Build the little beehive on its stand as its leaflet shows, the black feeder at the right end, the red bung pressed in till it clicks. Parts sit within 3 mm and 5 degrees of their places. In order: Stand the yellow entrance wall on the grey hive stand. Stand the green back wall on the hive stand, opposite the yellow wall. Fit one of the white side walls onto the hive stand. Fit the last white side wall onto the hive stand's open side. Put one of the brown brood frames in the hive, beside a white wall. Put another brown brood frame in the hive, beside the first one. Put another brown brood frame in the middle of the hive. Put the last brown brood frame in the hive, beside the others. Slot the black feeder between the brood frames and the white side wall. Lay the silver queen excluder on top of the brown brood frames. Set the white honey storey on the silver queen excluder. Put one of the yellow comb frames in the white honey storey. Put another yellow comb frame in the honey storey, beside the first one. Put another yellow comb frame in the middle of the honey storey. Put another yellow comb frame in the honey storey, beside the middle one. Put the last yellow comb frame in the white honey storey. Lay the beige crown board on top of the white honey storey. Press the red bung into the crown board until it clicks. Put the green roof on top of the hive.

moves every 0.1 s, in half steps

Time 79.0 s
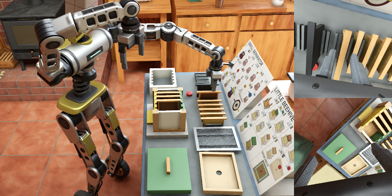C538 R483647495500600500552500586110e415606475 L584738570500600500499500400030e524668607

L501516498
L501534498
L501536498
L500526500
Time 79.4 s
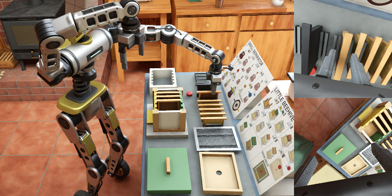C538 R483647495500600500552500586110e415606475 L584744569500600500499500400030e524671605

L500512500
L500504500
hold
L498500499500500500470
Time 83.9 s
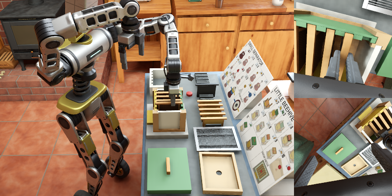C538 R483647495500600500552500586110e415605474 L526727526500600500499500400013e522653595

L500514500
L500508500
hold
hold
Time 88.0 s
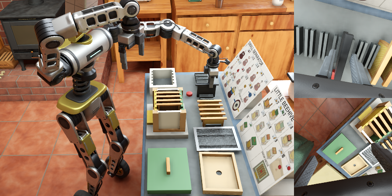C538 R483647495500600500552500586110e415605474 L584745587500600500499500400025e523670619

L500500500
hold
L500498500
L500480500
L500458500
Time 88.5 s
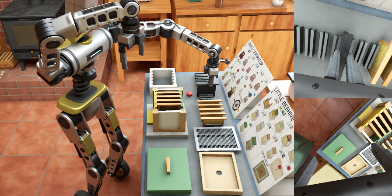C538 R483647495500600500552500586110e415605474 L584744587500600500499500400013e523669620

Re500502500 L499430497e497458512
L494410493
L488398487
L481398477
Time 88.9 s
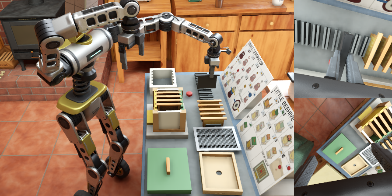C538 R483647495500600500552500586110e415606474 L584728586500600500499500400013e522660623

L469404464
L461412452
L450428441
L441444431
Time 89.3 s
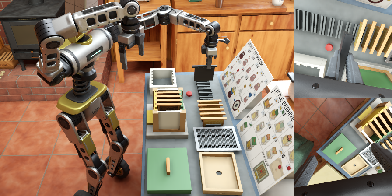C538 R483647495500600500552500586110e415606474 L575707576500600500499500400013e520651623

L435460425
L433472419
L432484417e499478470
L430492416e502482462
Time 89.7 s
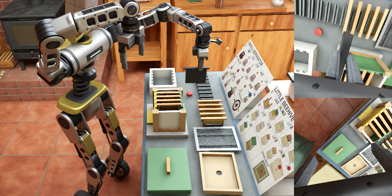C538 R483647495500600500552500586110e415606474 L561700559500600500499500400013e520646619

L430496416e502484458
L430498416e502488453
L430498416e499486448
L430498418
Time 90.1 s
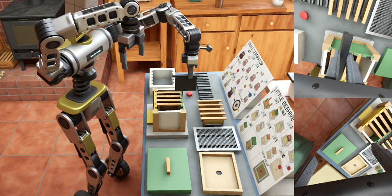C538 R483647495500600500552500586110e415606474 L546700541500600500499500400013e520643609

L430496418
L431498419
L434500422
L442504429
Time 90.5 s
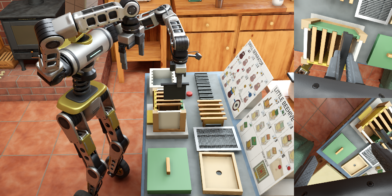C538 R483647495500600500552500586110e415605474 L531699524500600500499500400013e519641595

L462518455
L484526481
L497520497
hold
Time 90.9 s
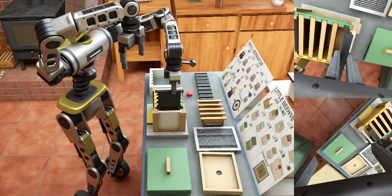C538 R483647495500600500552500586110e415605474 L526703518500600500499500400013e518642589

L500500500
hold
L500504500
L500522500
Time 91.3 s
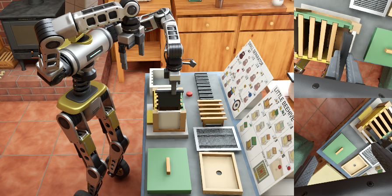C538 R483647495500600500552500586110e415605474 L526704517500600500499500400013e518642589

L500544500
L500568500
L500582500
L500578500e506530491
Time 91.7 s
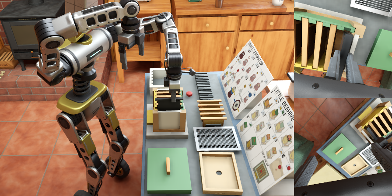C538 R483647495500600500552500586110e415605474 L525717517500600500499500400013e520649588

L500564500
L500542500
L500526500
L502518501
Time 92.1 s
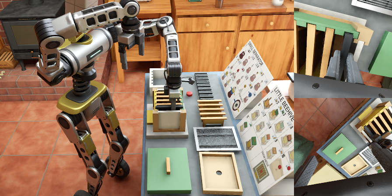C538 R483647495500600500552500586110e415606474 L525727517500600500499500400013e520653587

L500516500
L500510500
hold
hold
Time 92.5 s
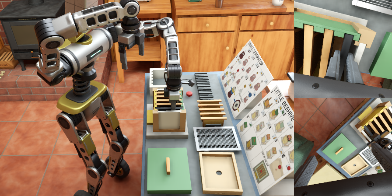C538 R483647495500600500552500586110e415606474 L526730517500600500499500400013e521654586

hold
L500500500500500500510
L500500500500500500505
hold
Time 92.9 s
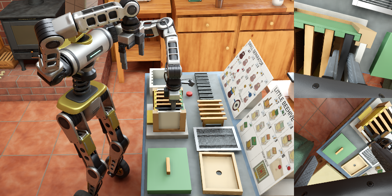C538 R483647495500600500552500586110e415606474 L526730518500600500499500400018e521654586

hold
L500490500
L499472502
L494460519
